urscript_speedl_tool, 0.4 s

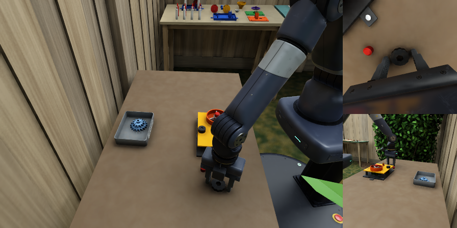R 134 603 391, 0 100 0, 90 0 -44, 55. Base. Camera 617, -1 64 77, 100 2 0

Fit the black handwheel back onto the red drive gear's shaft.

speedl(in_tool([0.000, 0.000, 0.000, 0.00, 0.01, 0.00]), a=5)
rq_move(223)
set_base([0.000, 0.000, 0.000])
